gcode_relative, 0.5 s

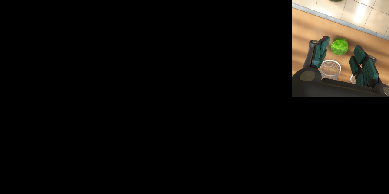R 605 -57 942, 0 -1 -100, 47 88 -1, 62. Camera 360 -203 1566, 44 23 -87, 41 -91 -3

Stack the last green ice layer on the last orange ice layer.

G91 G1 X-1.1 Y-1.2 Z-28.2
